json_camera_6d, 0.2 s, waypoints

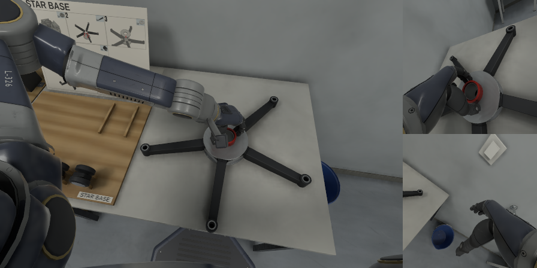R 489 -110 370, 0 53 85, 16 -84 52, 96, tips 15 -12 123, 21 106 124, 4 106 125, -13 107 122, -28 104 102. L 75 6 599, 0 53 85, -88 40 -25, 64, tips 15 -7 124, 24 -86 125, 6 -87 125, -9 -41 65, -21 -39 60. Base. Head 9 58. Camera 571, 0 -53 -85
{"right": {"position": [0.489, -0.110, 0.370], "rotation": [-0.988, -0.130, 0.086, 0.156, -0.838, 0.522], "gripper": 0.096, "thumb": [0.015, -0.012, 0.123], "index": [0.021, 0.106, 0.124], "middle": [0.004, 0.106, 0.125], "ring": [-0.013, 0.107, 0.122], "little": [-0.028, 0.104, 0.102]}, "left": {"position": [0.075, 0.006, 0.599], "rotation": [0.473, 0.748, -0.466, -0.881, 0.400, -0.252], "gripper": 0.064, "thumb": [0.015, -0.007, 0.124], "index": [0.024, -0.086, 0.125], "middle": [0.006, -0.087, 0.125], "ring": [-0.009, -0.041, 0.065], "little": [-0.021, -0.039, 0.060]}, "base": [0.000, 0.000, 0.000], "head": [0.158, 1.012]}

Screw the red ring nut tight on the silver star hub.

{"right": {"position": [0.489, -0.110, 0.370], "rotation": [-0.988, -0.130, 0.087, 0.156, -0.838, 0.522], "gripper": 0.096, "thumb": [0.015, -0.012, 0.123], "index": [0.021, 0.106, 0.124], "middle": [0.004, 0.106, 0.125], "ring": [-0.013, 0.107, 0.122], "little": [-0.028, 0.104, 0.102]}, "left": {"position": [0.077, 0.005, 0.600], "rotation": [0.745, 0.566, -0.352, -0.667, 0.631, -0.397], "gripper": 0.064, "thumb": [0.015, -0.007, 0.124], "index": [0.024, -0.086, 0.125], "middle": [0.006, -0.086, 0.125], "ring": [-0.010, -0.041, 0.066], "little": [-0.021, -0.039, 0.059]}, "base": [0.000, 0.000, -0.001], "head": [0.158, 1.012]}
